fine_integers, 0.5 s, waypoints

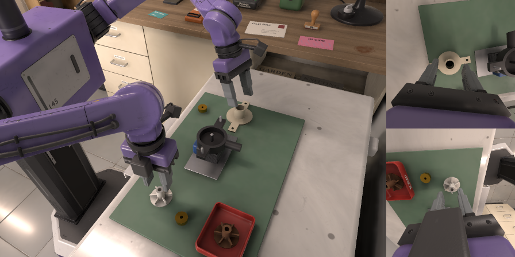R 490 -175 80, 1 0 -100, -100 -1 -1, 34. L 591 146 83, 31 -15 -94, -43 -90 0, 56. Camera 704 -459 582, -28 64 -71, 94 35 -5
48964,-17539,8025,-22264,22078,-44,3374,59085,14639,8303,29436,-6634,5209,5626

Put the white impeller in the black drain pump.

48546,-17360,6677,-22640,21749,54,3374,59257,14590,6842,29409,-6663,5209,4826
